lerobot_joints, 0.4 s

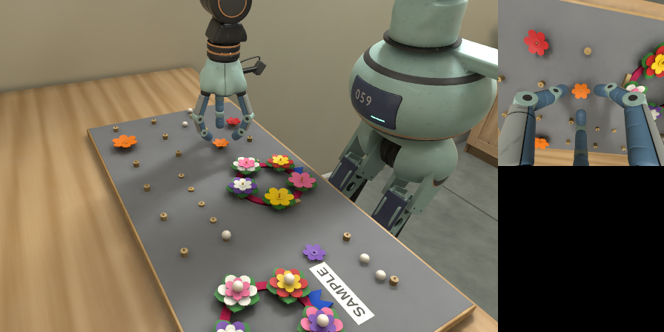R joints 6 38 112 2 23 -76, 444 -47 62, 1 0 -100, 36 93 0, 46, tips 0 -31 147, 27 16 146, -27 16 147. Torso joints 291. Base. Camera 752 558 437, -44 -70 -56, -86 50 5
{"j1.pos": 5.7, "j2.pos": 38.3, "j3.pos": 111.5, "j4.pos": 1.9, "j5.pos": 22.8, "j6.pos": -76.3, "grip.pos": 32, "thumb_x.pos": 0.0, "thumb_y.pos": -31.1, "thumb_z.pos": 146.7, "index_x.pos": 27.0, "index_y.pos": 15.6, "index_z.pos": 146.3, "middle_x.pos": -26.8, "middle_y.pos": 15.6, "middle_z.pos": 146.6, "t1.pos": 291.2, "forward.pos": 0.0, "left.pos": 0.0, "turn_left.pos": 0.0}

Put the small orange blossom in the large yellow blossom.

{"j1.pos": 5.6, "j2.pos": 39.3, "j3.pos": 111.3, "j4.pos": 1.6, "j5.pos": 22.1, "j6.pos": -76.0, "grip.pos": 26, "thumb_x.pos": 0.0, "thumb_y.pos": -26.1, "thumb_z.pos": 146.7, "index_x.pos": 23.0, "index_y.pos": 13.6, "index_z.pos": 146.3, "middle_x.pos": -22.8, "middle_y.pos": 12.6, "middle_z.pos": 146.5, "t1.pos": 291.2, "forward.pos": 0.1, "left.pos": 0.0, "turn_left.pos": 0.0}
